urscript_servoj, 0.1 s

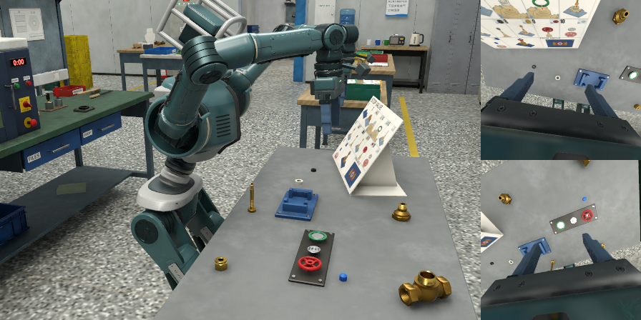R joints 144 38 -125 89 -54 91 -133, 467 -229 1157, 10 -1 -99, -13 -99 0, 81. L joints 141 36 -125 88 -51 92 -139, 459 214 1138, 0 0 -100, 0 -100 0, 100. Torso joints 349. Base. Camera 557 -1316 1434, -27 91 -32, 96 28 -1
servoj([2.5202, 0.6567, -2.1773, 1.5515, -0.9443, 1.5918, -2.3149]) # right
rq_move(66) # right
servoj([2.4679, 0.6246, -2.1747, 1.5420, -0.8845, 1.6131, -2.4286]) # left
rq_move(22) # left
set_torso([0.349])
set_base([0.000, 0.000, 0.0000])

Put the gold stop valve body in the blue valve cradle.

servoj([2.4148, 0.6998, -2.1645, 1.5322, -1.0829, 1.5201, -2.2908]) # right
rq_move(124) # right
servoj([2.4474, 0.7053, -2.1818, 1.7425, -0.9467, 1.5141, -2.3244]) # left
rq_move(115) # left
set_torso([0.350])
